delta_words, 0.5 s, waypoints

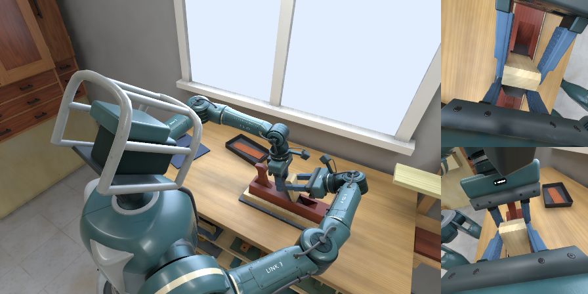R 247 687 655, -75 46 48, 54 0 84, 47. L 218 713 673, 18 98 -12, -54 0 -84, 47. Base. Camera 844, -1 62 78, 100 1 0

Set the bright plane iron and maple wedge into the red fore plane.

R down 10 tipnear 2 tipright 4 close 10 L right 0 tipaway 0 close 10 B500500500
